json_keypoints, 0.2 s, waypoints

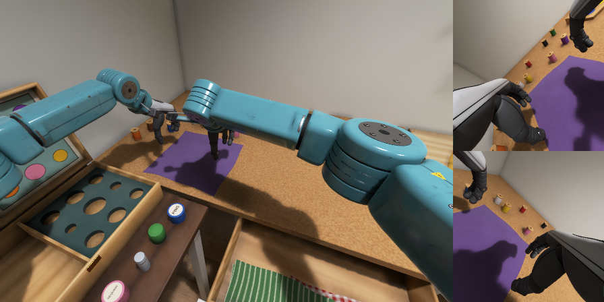R 657 15 888, 0 0 -100, 92 -40 0, 60, tips 15 9 125, 21 84 125, 4 84 126. L 731 189 887, 0 0 -100, -92 39 0, 60, tips 15 -9 124, 21 -85 125, 4 -84 125. Base. Head 0 40. Camera 201 0 1260, 76 0 -64, 0 -100 0
{"right": {"points": [657.2, 15.1, 1007.7, 620.8, 30.8, 887.6, 694.1, -0.8, 887.8], "thumb": [15.2, 9.1, 124.7], "index": [21.3, 83.8, 125.5], "middle": [4.2, 84.0, 125.5]}, "left": {"points": [730.6, 188.8, 1006.6, 694.0, 204.3, 886.4, 768.1, 172.8, 886.7], "thumb": [14.9, -9.0, 124.5], "index": [21.1, -84.6, 124.9], "middle": [4.1, -84.4, 125.1]}, "base": [0.0, 0.0, 0.000], "head": [0.000, 0.700]}

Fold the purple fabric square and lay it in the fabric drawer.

{"right": {"points": [661.7, 13.6, 998.2, 625.2, 29.4, 878.1, 698.7, -2.3, 878.3], "thumb": [15.3, 8.9, 124.7], "index": [21.2, 84.0, 125.5], "middle": [4.2, 84.2, 125.5]}, "left": {"points": [735.2, 187.3, 997.0, 698.5, 202.8, 876.8, 772.7, 171.4, 877.2], "thumb": [15.0, -9.8, 124.7], "index": [21.1, -84.8, 124.9], "middle": [4.1, -84.6, 125.1]}, "base": [0.0, -0.1, 0.000]}
